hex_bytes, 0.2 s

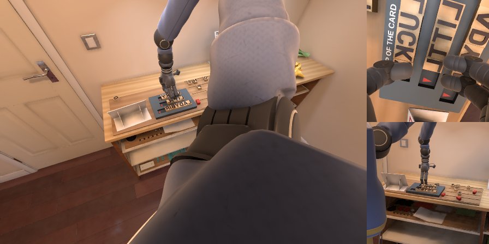R -92 637 728, -1 100 1, 54 1 -84, 39, tips 0 -32 158, 15 29 160, -15 29 160. Base. Head -59 51. Camera 710, 0 78 63, 100 0 0

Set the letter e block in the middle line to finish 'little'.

90C6DF7E97FC7FF3DCBF2800800800800800800800800800800800800800800
